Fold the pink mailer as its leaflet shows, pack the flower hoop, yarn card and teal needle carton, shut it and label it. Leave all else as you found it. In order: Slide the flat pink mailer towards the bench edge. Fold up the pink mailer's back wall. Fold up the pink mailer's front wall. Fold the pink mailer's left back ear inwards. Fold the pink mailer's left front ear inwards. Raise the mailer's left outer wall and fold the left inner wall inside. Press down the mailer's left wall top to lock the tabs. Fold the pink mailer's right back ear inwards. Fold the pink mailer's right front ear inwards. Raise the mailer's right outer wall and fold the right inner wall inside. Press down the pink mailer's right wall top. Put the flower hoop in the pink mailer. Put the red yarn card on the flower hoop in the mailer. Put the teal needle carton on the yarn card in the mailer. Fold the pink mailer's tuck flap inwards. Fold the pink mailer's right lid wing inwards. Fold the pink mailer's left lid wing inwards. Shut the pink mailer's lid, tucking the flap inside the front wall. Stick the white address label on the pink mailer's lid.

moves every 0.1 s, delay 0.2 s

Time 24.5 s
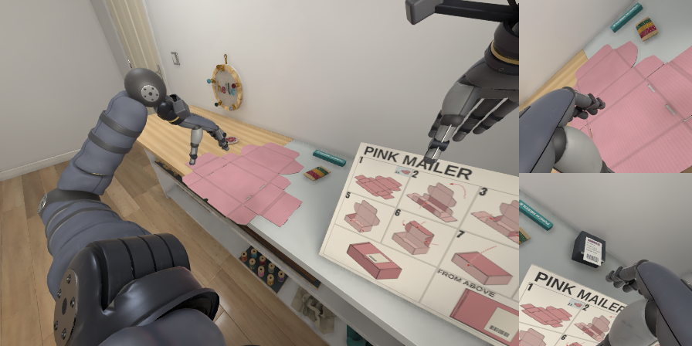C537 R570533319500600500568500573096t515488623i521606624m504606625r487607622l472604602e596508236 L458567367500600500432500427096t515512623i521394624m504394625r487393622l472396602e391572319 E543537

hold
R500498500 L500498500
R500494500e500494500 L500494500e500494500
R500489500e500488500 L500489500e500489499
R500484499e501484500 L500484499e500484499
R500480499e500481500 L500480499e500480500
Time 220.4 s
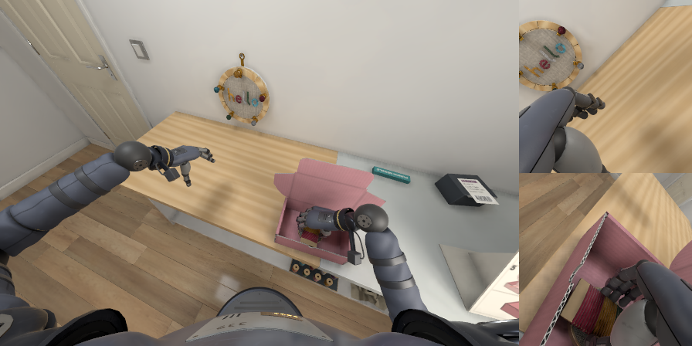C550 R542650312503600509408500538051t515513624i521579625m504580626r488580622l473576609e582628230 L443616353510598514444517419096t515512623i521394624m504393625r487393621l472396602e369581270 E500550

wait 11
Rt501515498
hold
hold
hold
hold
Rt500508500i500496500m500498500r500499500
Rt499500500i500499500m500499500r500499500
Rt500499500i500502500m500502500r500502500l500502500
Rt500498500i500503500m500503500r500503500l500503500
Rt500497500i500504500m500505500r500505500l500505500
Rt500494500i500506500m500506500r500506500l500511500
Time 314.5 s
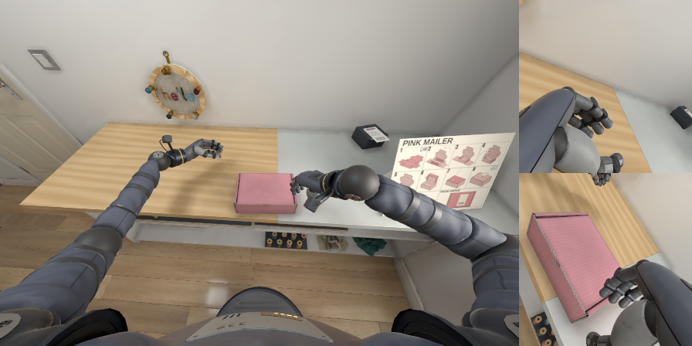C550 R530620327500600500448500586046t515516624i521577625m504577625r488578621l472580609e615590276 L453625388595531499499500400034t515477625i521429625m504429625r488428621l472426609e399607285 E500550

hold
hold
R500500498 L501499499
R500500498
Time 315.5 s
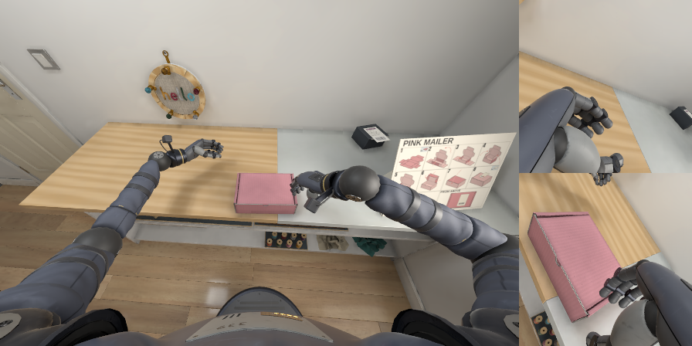C550 R530620327500600500449500586046t515516624i521577625m504577625r488578621l472580609e615591276 L453625387595531498498500400034t515477625i521429625m504429625r488428621l472426609e399607285 E500550

L485504506505494506500e489495495
L478506508508491509500e487495493
L473506509510489512500e485495491
L468507509511487514500e482494489
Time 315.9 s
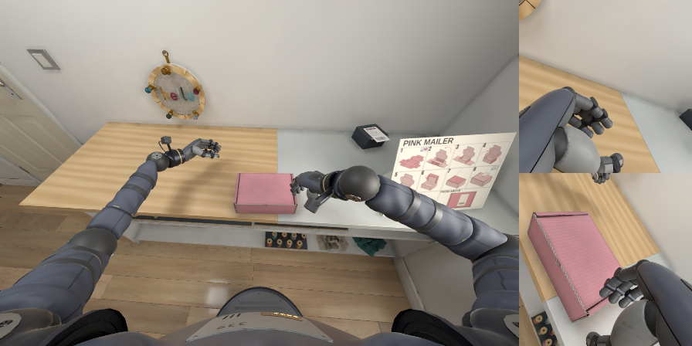C550 R530620327500600500449500586046t515516624i521577625m504577625r488578621l472580609e615591276 L448626390592538507505506400034t515477625i521429625m504429625r488428621l472426609e395605283 E500550

L462506508513486517500e480492487
L457505506514485519500e479490485
L453502504514484520500e478488484
L450500501515484522500e478487484
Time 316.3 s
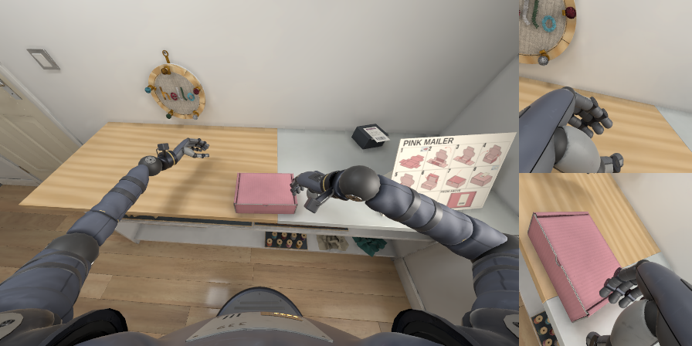C550 R530620327500600500449500586046t515516624i521577625m504577625r488578621l472580609e615591275 L429630395574556537522531408034t515477625i521429625m504429625r488428621l472426609e386602277 E500550

L448497497515484523500
L447494492514483524500
L449490488514484524500
L450488485514485523500
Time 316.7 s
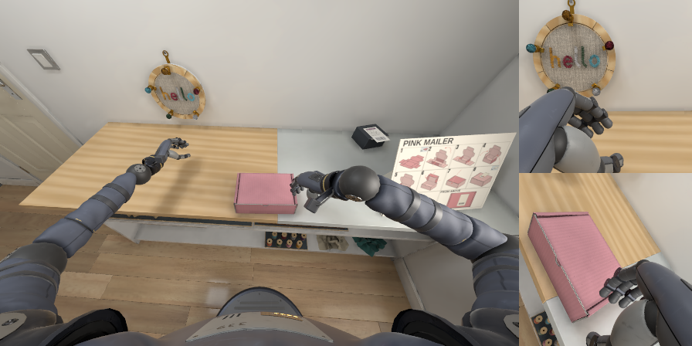C550 R530620327500600500449500586046t515516624i521577625m504577625r488578621l472580609e615591275 L405629395539565565528559424034t515477625i521429625m504429625r488428621l472426609e376594270 E500550

L454487482512485522500e485486482
L458485480511486521500e485482485
L462485478510487519500e487484486
L468485478508488517500e489485487
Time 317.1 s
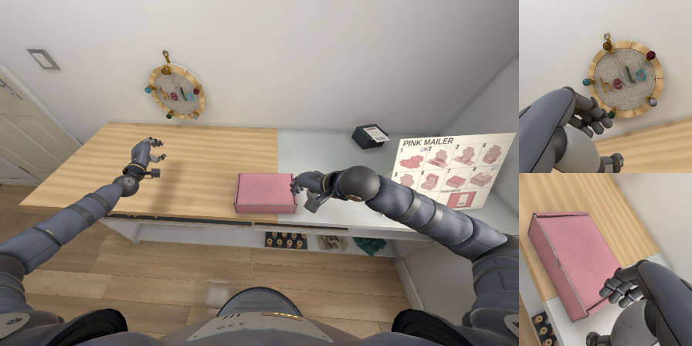C550 R530620327500600500449500586046t515516624i521577625m504577625r488578621l472580609e615591275 L385624389505560580520578441034t515477625i521429625m504429625r488428621l472426609e369587262 E500550

L473486480507490514500e491486490
L479489483506492511500e493488492
L485492486504494509500
L490493491503496506500
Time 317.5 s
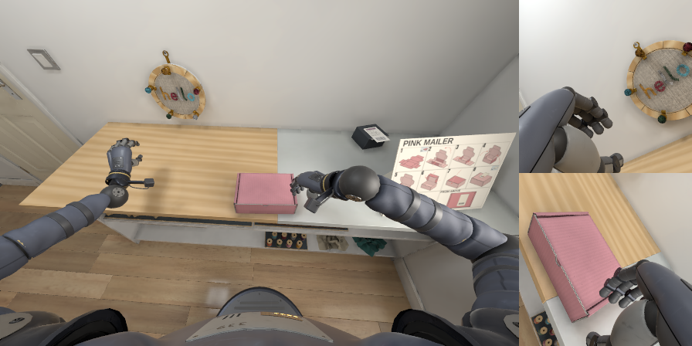C550 R530620327500600500449500586046t515516624i521577625m504577625r488578621l472580609e615591276 L369616379476546586507589454034t515477625i521429625m504429625r488428621l472426609e365581257 E500550

L495496496
L498499499500499501500
hold
L500500500
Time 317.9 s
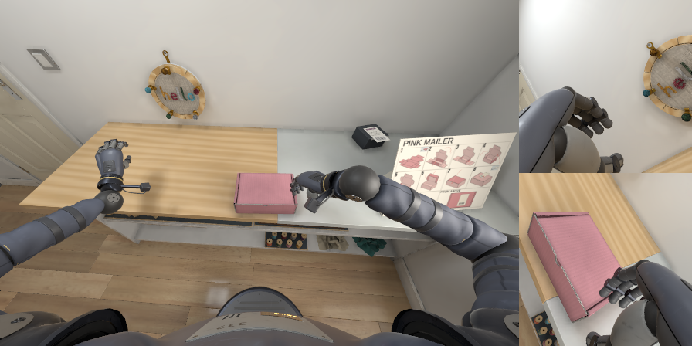C550 R530620327500600500449500586046t515516624i521577625m504577625r488578621l472580609e615591276 L366614376470542586504590457034t515477625i521429625m504429625r488428621l472426609e364579256 E500550

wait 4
L500500501
hold
L500500500
hold
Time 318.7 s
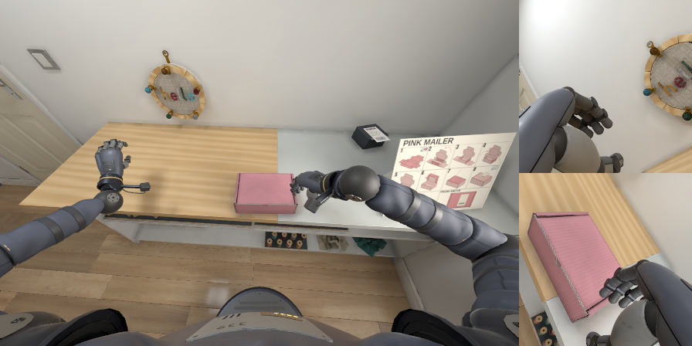C550 R530620327500600500449500586046t515516624i521577625m504577625r488578621l472580609e615591276 L366615376470542585504590457034t515477625i521429625m504429625r488428621l472426609e364580256 E500550

hold
B501500497
B502500490
B504500481
B505500472
L502500501 B507500465
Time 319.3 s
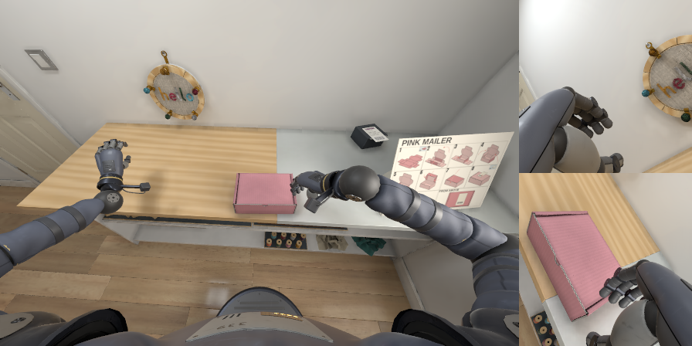C550 R530620327500600500449500586046t515516624i521577625m504577625r488578621l472580609e616591275 L366615376470542585504590457034t515477625i521429625m504429625r488428621l472426609e364579257 E500550

R501500500 L502500501 B509500458
B510500451
L501500501 B511499444
R501500500 L501499501 B512499438
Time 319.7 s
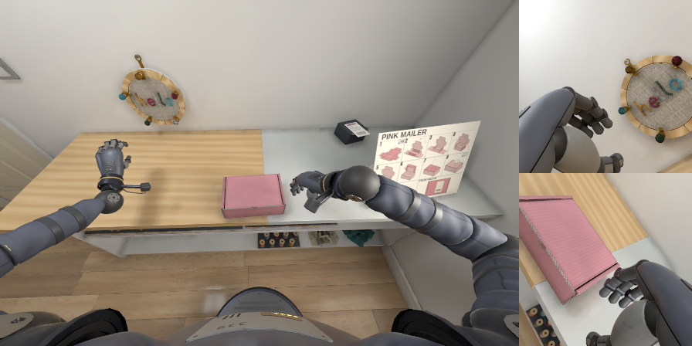C550 R530620327500600500449500586046t515516624i521577625m504577625r488578621l472580609e616590274 L367615376470542585504590457034t515477625i521429625m504429625r488428621l472426609e365580259 E500550

B514499433
B515499429
B515499426
L501500500 B515499423
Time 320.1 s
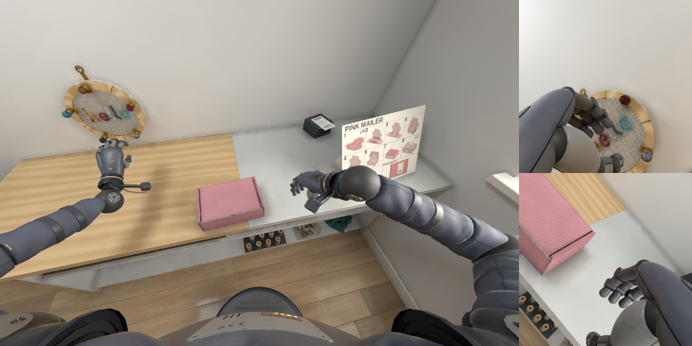C550 R530619327500600500449500586046t515516624i521577625m504577625r488578621l472580609e617590273 L367614377470542585504590457034t515477625i521429625m504429625r488428621l472426609e365580261 E500550

B516499420
R501500499 B517499419
B517499419
B516499420
